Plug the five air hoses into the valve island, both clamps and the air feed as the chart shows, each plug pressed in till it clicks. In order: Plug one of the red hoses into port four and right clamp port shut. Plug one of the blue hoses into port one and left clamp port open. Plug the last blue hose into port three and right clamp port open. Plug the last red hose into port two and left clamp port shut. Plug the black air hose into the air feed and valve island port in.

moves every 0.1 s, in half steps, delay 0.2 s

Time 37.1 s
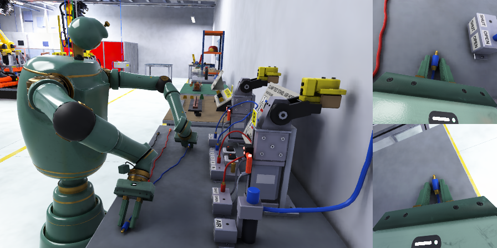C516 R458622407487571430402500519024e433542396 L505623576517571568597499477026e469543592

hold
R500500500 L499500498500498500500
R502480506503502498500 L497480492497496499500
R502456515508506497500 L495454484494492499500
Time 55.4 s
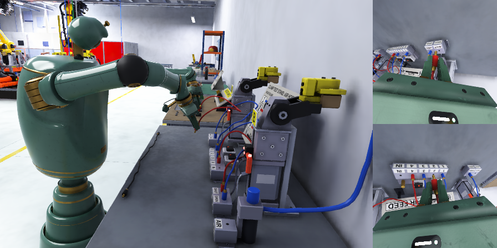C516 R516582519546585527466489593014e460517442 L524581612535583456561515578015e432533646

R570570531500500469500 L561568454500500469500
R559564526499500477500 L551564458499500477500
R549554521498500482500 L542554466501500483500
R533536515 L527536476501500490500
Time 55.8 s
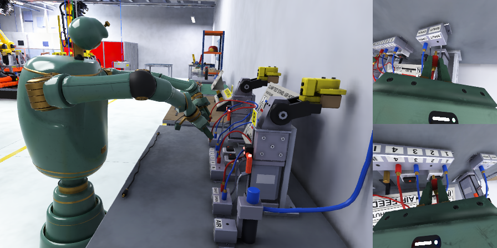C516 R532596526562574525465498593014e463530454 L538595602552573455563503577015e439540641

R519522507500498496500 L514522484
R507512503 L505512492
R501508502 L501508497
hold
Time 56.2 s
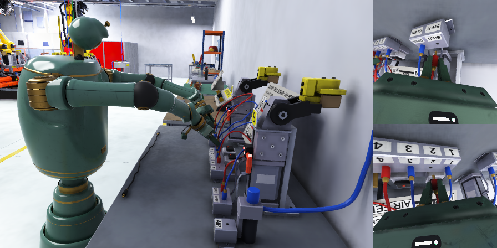C516 R537602528565571526464500593014e464536458 L542601598555571455563500578015e443544638

R499502498
L497500499
hold
hold
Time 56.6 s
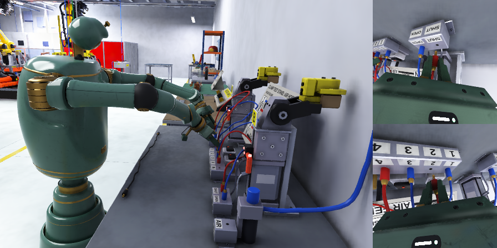C516 R538602528565571526464500593014e464537458 L542601598555571455563500578015e443544638

hold
R501508497 L503510498
R503518493 L508520495
R502520496 L506522494
R501516497 L502516499501500497500
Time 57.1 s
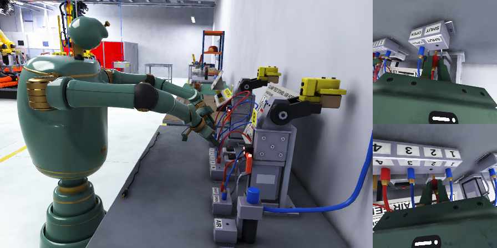C516 R538604528565571525464500593014e464538458 L542603598555571455563500577015e444546637

R497512499e500504504 L498514501
R498512501e500502507 L497512499
R500510500 L499510498
R499510498 L502510499
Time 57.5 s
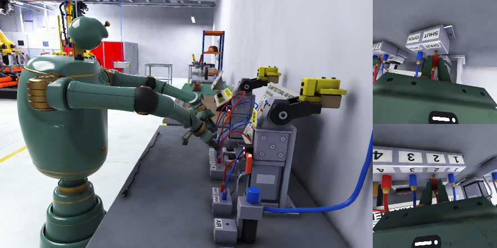C516 R538607527565571526464500593014e464540459 L543607597555570455563500577015e444548636

R502510499
L502506499
hold
hold
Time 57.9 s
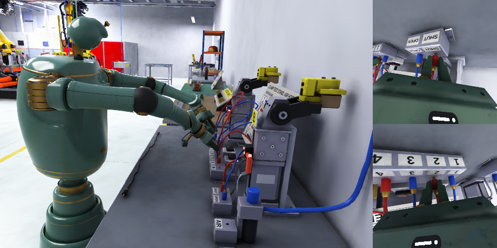C516 R538609527566571526464500593014e464541459 L543608597555570455563500578015e444548636

R502510499 L502512499
R502518499 L503520498
R503524498 L504526500
R504528500 L504528500
R504526500 L506526498
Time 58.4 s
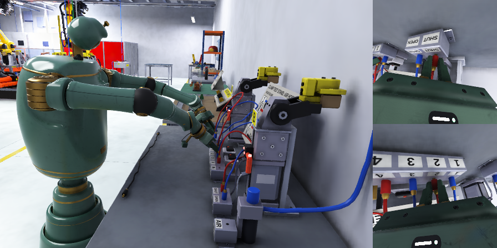C516 R538610527566570526464500593014e464542460 L543609597556569455563499578015e444550635

R503520498 L504520500502500503500
R502512499 L503512498
R499504498 L502504499
R499498498 L500500500
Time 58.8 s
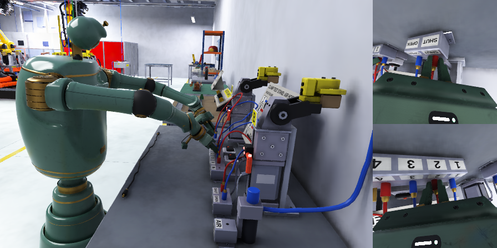C516 R538611527567570526464500593014e464543460 L543610597556569455563500578015e444550635

R499496498 L500496500
hold
hold
R499496498500502500514 L502496499500500500515e503490498
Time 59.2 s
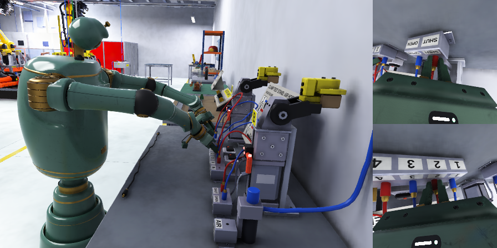C516 R538611527565571526464500593014e464542459 L543610597555570455563500577015e444549636

R499496498500502500511 L500496500500500500510
L499498498
hold
R494494499 L495496503
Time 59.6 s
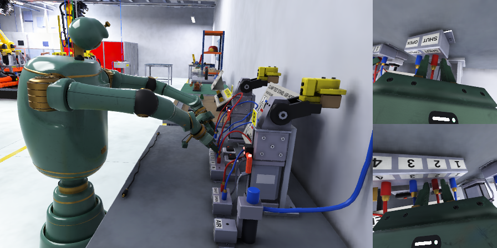C516 R538610527566571525464500593025e464542459 L543609597555570455563500577025e445548635

R485484495 L488488508
R474470488497496502500 L478474514506502501500
R460458483492494505500e500446474 L469462522510506505500
R451450479483490511500e497432476 L463454528517510508500
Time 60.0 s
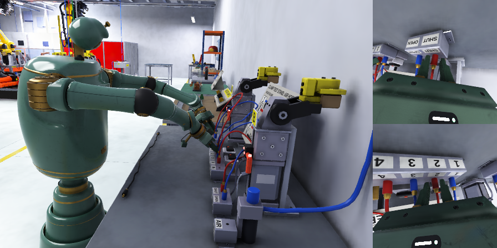C516 R536608526565571525464500593025e464539456 L542608598555571455563500577025e442546638

R446444478477486517500e494430480 L459450533524512511500
R441446474474482519500e491430482 L454452532527514513500
R436454467472482520500 L450454529530514514500
R433460462472482520500 L446456527530516514500
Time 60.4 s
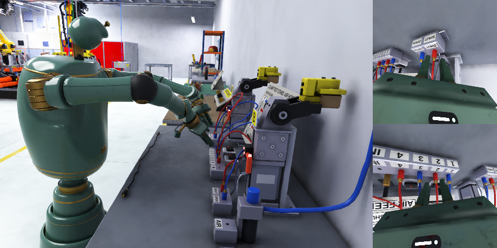C516 R525597522557580521456508589025e463524451 L534598605548580463569493572025e437538642

R432464460472482520500 L441460523530516517500
R433468458472482523500 L437464521530516517500
R432472456472482523500 L435468520531516516500
R431476454472482520500 L433472517530516514500
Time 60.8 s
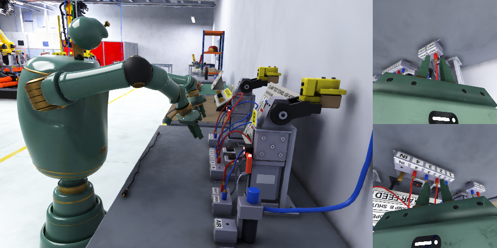C516 R511588514543590511442518580025e459512446 L522589611536591477578485561025e432532646

R429480452472484520500 L432476512529516515500
R430488450471484521500 L430484509530514517500
R432496449471482521500 L427492504531514516500
R432502446471482521500 L426500500531516516500
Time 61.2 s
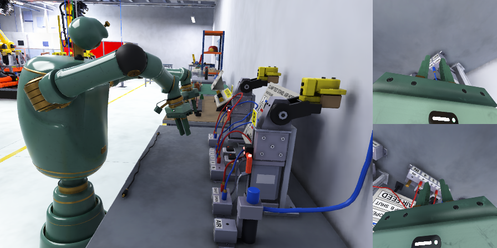C516 R496583504528596497430523567025e456505443 L507583615525597495586480548025e427529648

R432504446471484521500e494490499 L427502497529516515500e489490505
R432504446473484522500e488478500 L426504495529516515500
R432504446473482522500 L426504495531516516500
R433506448472482520500 L427508494531516516500
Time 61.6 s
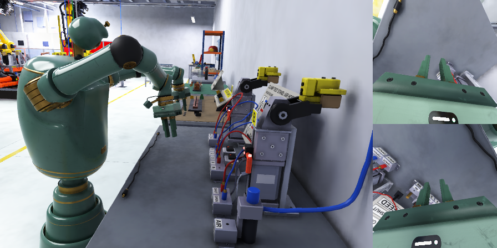C516 R482584493515597480418524553025e453500441 L492583615517598514592479533025e423528650

R433510448471484521500 L430514495530514517500
R436518448471484521500 L433522495530514517500
R437528450472482520500 L436532496530516514500
R439538453472482520500 L440540495530516514500
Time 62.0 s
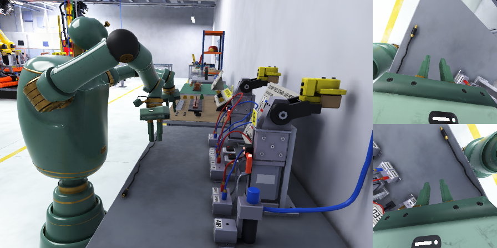C516 R467585482505592462409520537025e452497443 L476586614510593535597483518025e424528650

R444544457472484520500 L446546497530514517500
R451550460472484520500 L453552497530514517500
R456556464472482520500 L458556498530516514500
R463556471476484518500 L467554497526514512500
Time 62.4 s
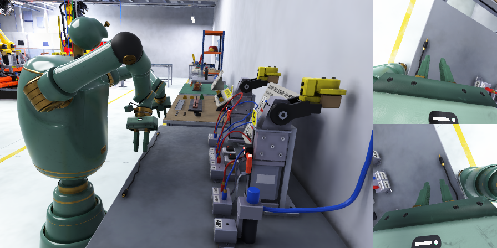C516 R455594473498583445403512521025e456502450 L464595614506584554599491504025e432528646

R475552483479486516500 L480548498521512510500e554528461
R487544491486490511500 L490540499515508509500e538530474
R496532498 L497530499508504505500e523520483
R497520499498498501500 L499518498e511510491
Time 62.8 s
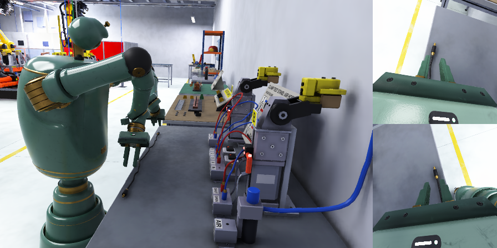C516 R448606467495572430400501509025e460513460 L458607614505572569600499493025e443533638

R497512499 Le502506496
R500504500500500500500 L497502499500500500500
hold
R500500500 L500500500
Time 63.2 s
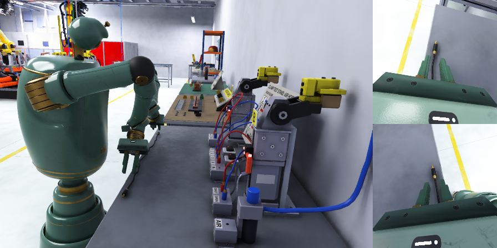C516 R448610467495570429400500507025e461516461 L458610613505571570600501492025e445535637

hold
hold
R498512478 L501512523500498500500
R499526453e508524452 L503526546
R500536443e509546433 L502538556499498498500e443542541
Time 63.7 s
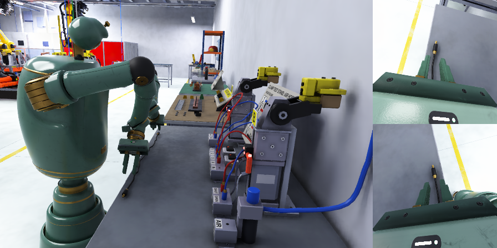C516 R448611467495570429400500507025e461517460 L458611614505571570600501492025e443536638

R498542444e507560425 L502542556501498497500e444544535
R496540457e502558432 L500538545502498499500
R499530472e498548452 L499528529
R500518486e498530471 L500518514
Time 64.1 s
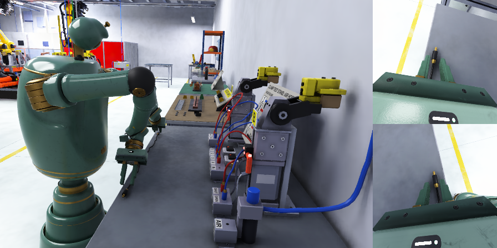C516 R448619455494571429400500507025e462529445 L459619626504571571600500495025e433543645

R498510494502500499500e497520481 L500510507
Re498512489 L499504503
R499504498
hold
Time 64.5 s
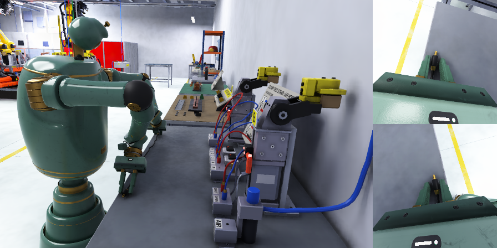C516 R448622452495571430400500507025e462533440 L459623628504571571600500494025e432544645

R499504498500500500475 L499504503500500500476
hold
hold
hold
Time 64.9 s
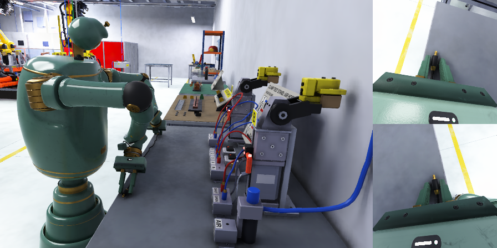C516 R448622452495571430400500507014e462534440 L460623628505571571600499494015e432544645

R500498500500502500500 L497500499498498501500
R500478507504504500500 L496478493496494500500
R499448517508508497500 L496450483493492500500
R498422527512514497500 L496422472488486496500
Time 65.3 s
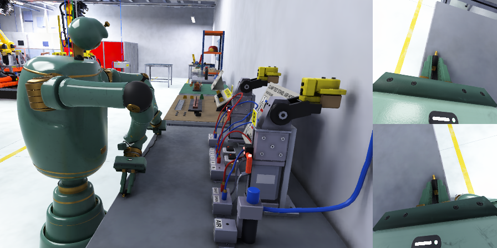C516 R448622452494571430400500508014e462532440 L459622628504571570600499495015e431543646

R499406532516518495500 L497406466484480494500
R500400533520522494500 L498402463481476493500
R502404529523524495500e461426449 L500404462480474494500
R510416515525526494500e454444435 L507414451477472493500
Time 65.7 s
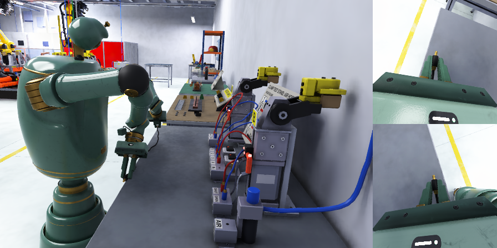C516 R448604458490579439402503519014e457514435 L459605622499578562600496507015e427535649

R521428499523526492500e449458423 L517426437476470492500
R527440483526526493500 L525440427476470492500
R532452475525526494500 L527450423477472493500
R529466472520522494500 L525464432480476494500
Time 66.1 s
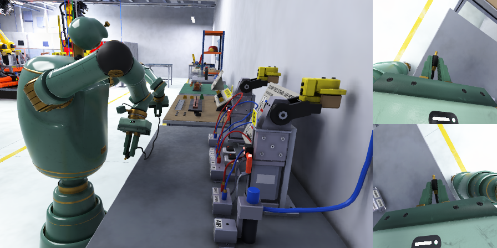C516 R451587461485589457407503537014e445505418 L461587611492588547596493528015e430525646

R523478476516516495500 L522478448482482495500
R515488486510510496500 L514488470488488496500
R507494493505506497500 L505494485493494497500
hold
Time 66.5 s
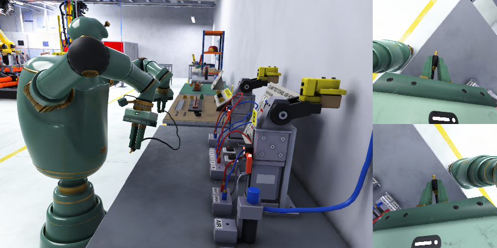C516 R456581455484595473414500551014e437505407 L466581598489594533590495544015e435521642

hold
L500500500
hold
hold
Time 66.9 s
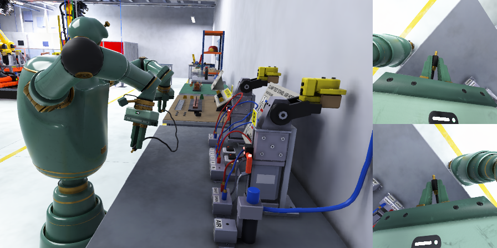C516 R457580454484595474415500552014e436506406 L466580597490595531589495545015e435521642

hold
hold
R510494486508508497500 L509494477493492497500
R522490472516516495500 L520490454485482495500
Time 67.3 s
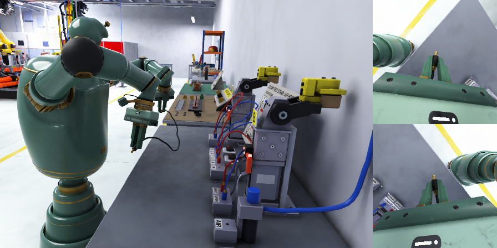C516 R457580454484595474415500552014e436506407 L466580597490595531589495545015e435521642

R531494456520520494500 L527492435481478493500
R537496450523524492500 L533496429477474491500
R539496449523526492500 L537498427476472492500
R539496446523524492500 L539496423475472490500
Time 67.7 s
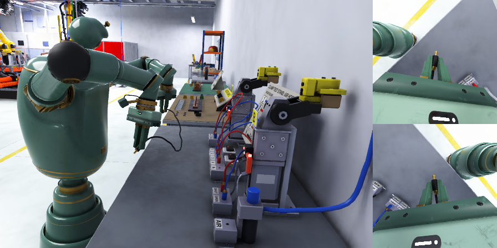C516 R462579448485598488422496562014e427512396 L471579586490598519582497557015e441519638

R543498444525524491500 L540496418475472490500
R543498442525526491500 L541496415475474490500
R546496438523526492500 L542496414475474490500
R546496438522524490500 L546496412475472490500
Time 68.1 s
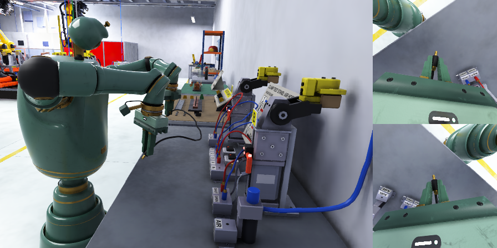C516 R471579436491599509434487574014e417520388 L479578569493600500568505573015e448520631

R550496437524526489500 L548496408475472490500
R552496433524526489500 L548496403476472489500
R551496432523524488500 L548496403476474485500
R549496436520520483500 L549496405478478481500
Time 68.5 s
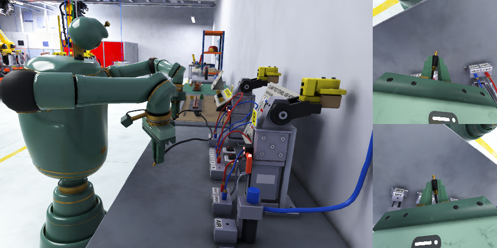C516 R482578422501596528449476582014e412525385 L489578549501598482553515584015e455521622

R549496436512514478500 L548496408482486476500
R552496433504508473500 L550494407489492471500
R556500436501502471500 L554498406495496470500
R558506442500500469500 L557504407497498469500
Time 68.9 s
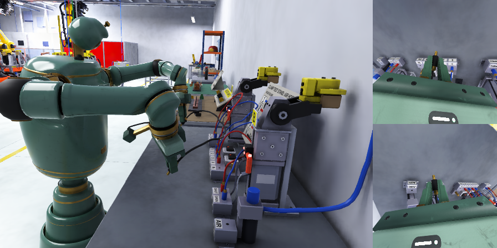C516 R492577407517590539456472585014e411528384 L499577528518594469544520588015e463523610

R562514451498500471500e520506506 L559514410497500469500
R565520461498500471500 L561522414497500469500
R568530476498500471500 L566530420498500471500
R566542489496502472500 L566540429498500471500
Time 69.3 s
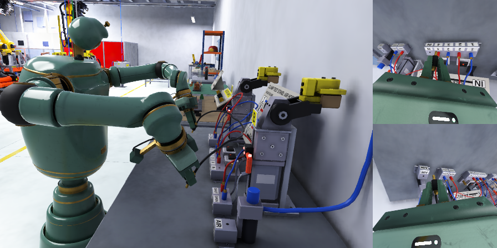C516 R505580394536585539451482585014e415530385 L511579508537587468546513588015e469526593

R567554512496502472500 L567554445498500468500
R565564532498500471500 L565566461500500469500e503554448
R558564539498500475500 L557564471498502475500
R547554537499500484500 L549554476498502482500
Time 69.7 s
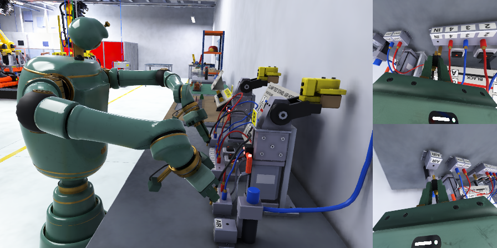C516 R520590393553576537449494586014e422537388 L525590493554577467548504588015e471537578

R532538527499500491500 L533538484
R519522519e515524512 L519522493500500496500
R508512512e509520506 L506512498
R502506506e502512503 L500506500
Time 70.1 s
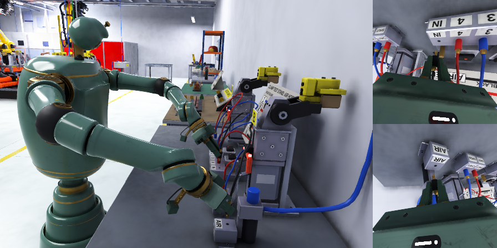C516 R529601398561571536449500586014e427544392 L535600488561571465548501587015e470545571

R499502503 L500504500
R498502501
hold
L498500501
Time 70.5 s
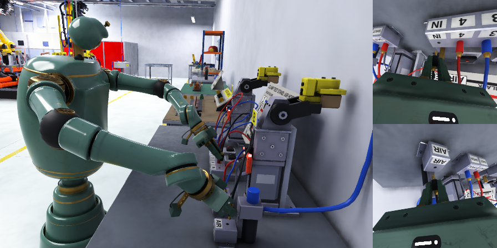C516 R529602399561571536449500586014e427545392 L535601488562571465548501588015e470545570

hold
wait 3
R499498503
hold
hold
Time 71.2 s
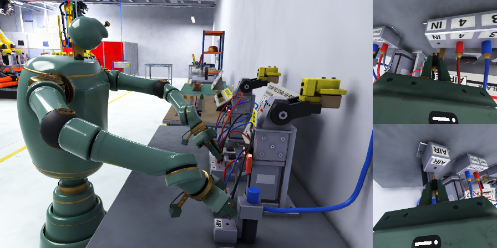C516 R529602399561571536449500586014e427545392 L535602488562571465548501588015e470545570

R500498500
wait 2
R497510507 L494508506
R496520512 L489518509
R498520511 L493520507
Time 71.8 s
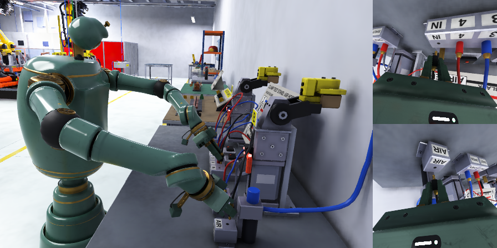C516 R530603400561571536448500586014e427546392 L535602488562571465548501587015e470546571

R498516504 L497516502
R500514500 L498514501
R500512500 L497512499
R498510501 L500510500
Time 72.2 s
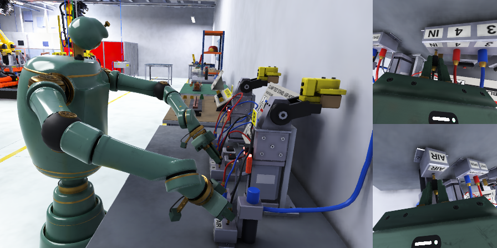C516 R529607401561571536448500586014e428548393 L534607489562571465548501588015e470548572

R500514500 L500510500
hold
hold
L501506502
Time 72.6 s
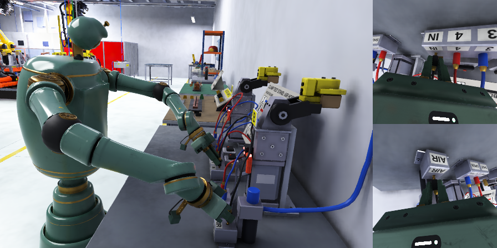C516 R529608401561570537449500586014e428549393 L534608489562570465548501587015e469550571

hold
hold
R501504502
R500496500
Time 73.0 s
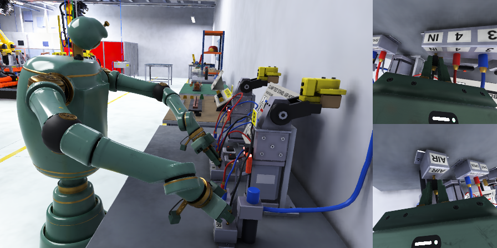C516 R529608401561570537449500586014e428549393 L534608489562570465549501587015e469550571

R501482502
R501476502
R500482500
R499490498
